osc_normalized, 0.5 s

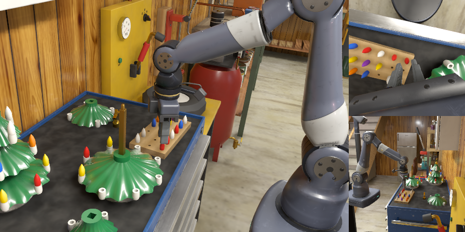R 459 77 61, 0 0 -100, -64 77 0, 24. Base. Camera 89 762 529, 40 -79 -46, -87 -49 9

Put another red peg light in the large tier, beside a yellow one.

[0.006, 0.000, -0.148, 0.000, 0.000, 0.000, 0.56, 0.000, 0.000, 0.000]
